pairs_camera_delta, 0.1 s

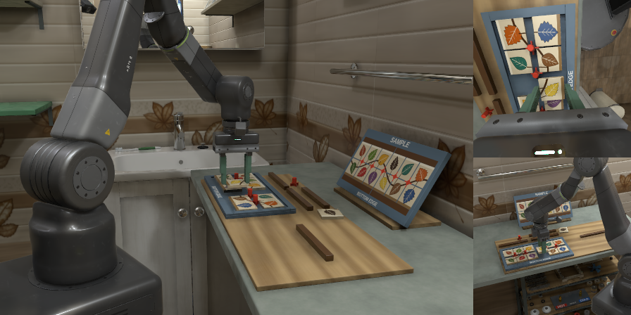R -3 55 1144, -1 98 22, -98 4 -21, 50. Base. Camera 1215, -1 -98 -22

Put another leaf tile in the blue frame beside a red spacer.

position x=+0 y=+12 z=+3 grip=-1 | base forward=+0 left=+0 turn_left=+0.0
